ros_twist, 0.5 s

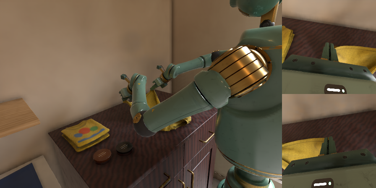R 653 -113 129, 75 9 -66, 12 -99 0, 3. L 656 133 131, 75 -10 -65, -13 -99 0, 3. Base. Camera -73 672 487, 69 -64 -35, -70 -72 -6

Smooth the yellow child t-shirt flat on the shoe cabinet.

right_twist: {linear: {x: -0.074, y: -0.009, z: 0.110}, angular: {x: 0.02, y: -0.16, z: 0.14}}
right_gripper: {position: 0.005}
left_twist: {linear: {x: -0.074, y: -0.002, z: 0.108}, angular: {x: -0.02, y: -0.15, z: -0.12}}
left_gripper: {position: 0.005}
cmd_vel: {linear: {x: 0.000, y: 0.000}, angular: {z: 0.000}}
